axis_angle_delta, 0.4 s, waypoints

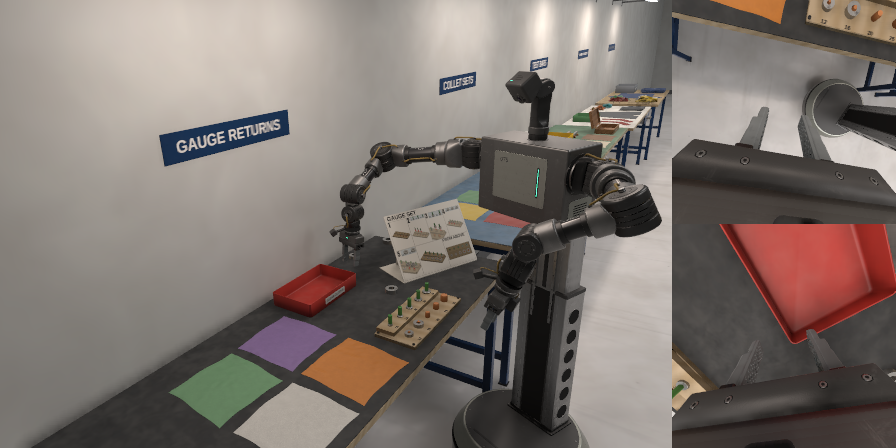R 500 -517 132, 11 0 -99, 11 -99 1, 62. L 502 233 213, 12 -32 -94, -94 -35 0, 42. Base. Camera 1478 1082 985, -47 -81 -34, -86 51 -5

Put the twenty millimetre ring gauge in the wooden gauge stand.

right position: -2.3 -11.8 -0.4; rotation: 0.00 -0.20 -0.98 21.1; gripper: 6.5
left position: 0.0 0.0 0.0
base: 0.0 0.0 0.0
